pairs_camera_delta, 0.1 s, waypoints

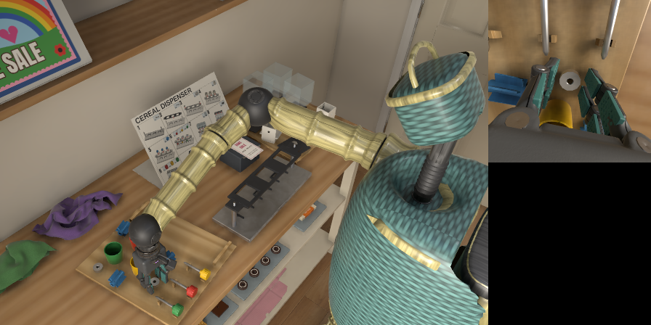R -268 352 1379, -3 74 67, -69 47 -55, 42. Base. Camera 1229, 3 -74 -67

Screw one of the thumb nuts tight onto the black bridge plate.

position x=+0 y=+0 z=+0 rotation rx=+0.6 ry=-0.3 rz=-0.3 grip=-40 | base forward=+0 left=+0 turn_left=+0.0
